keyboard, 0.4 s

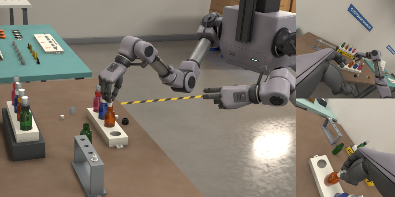R -111 639 1703, -10 99 2, -62 -5 -78, 5, tips 15 35 124, 21 56 125, 5 54 126, -12 43 55, -28 40 51. L 266 536 1544, -41 34 85, 90 0 43, 62, tips 15 -8 124, 24 -86 126, 5 -85 125, -11 -40 66, -27 -37 59. Base. Camera 787, 2 35 94, 100 -5 0

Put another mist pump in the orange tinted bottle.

R> f14 x5
